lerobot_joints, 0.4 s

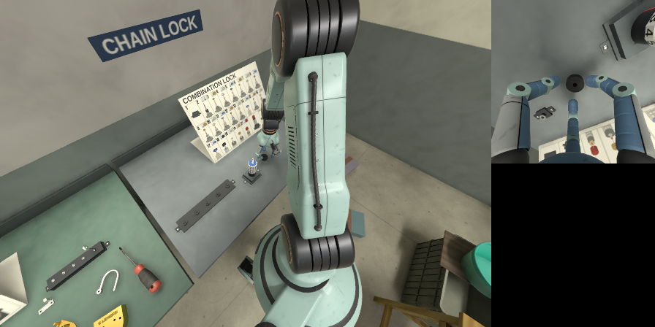R joints 39 26 119 9 30 -73, 311 -269 40, -1 0 -100, 89 45 -1, 46, tips 0 -31 147, 26 15 147, -27 15 147. Torso joints 282. Base. Camera 23 159 672, 41 -41 -82, -71 -71 0
{"j1.pos": 38.9, "j2.pos": 26.1, "j3.pos": 118.9, "j4.pos": 8.9, "j5.pos": 29.9, "j6.pos": -73.3, "grip.pos": 32, "thumb_x.pos": 0.0, "thumb_y.pos": -31.3, "thumb_z.pos": 146.5, "index_x.pos": 26.3, "index_y.pos": 15.3, "index_z.pos": 146.7, "middle_x.pos": -26.6, "middle_y.pos": 15.3, "middle_z.pos": 146.9, "t1.pos": 281.5, "forward.pos": 0.0, "left.pos": 0.0, "turn_left.pos": 0.0}

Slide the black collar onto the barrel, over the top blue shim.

{"j1.pos": 38.1, "j2.pos": 28.5, "j3.pos": 118.1, "j4.pos": 9.2, "j5.pos": 28.3, "j6.pos": -72.8, "grip.pos": 32, "thumb_x.pos": 0.0, "thumb_y.pos": -31.4, "thumb_z.pos": 146.5, "index_x.pos": 26.4, "index_y.pos": 15.4, "index_z.pos": 146.6, "middle_x.pos": -26.7, "middle_y.pos": 15.0, "middle_z.pos": 146.9, "t1.pos": 281.5, "forward.pos": 0.1, "left.pos": 0.0, "turn_left.pos": 0.0}
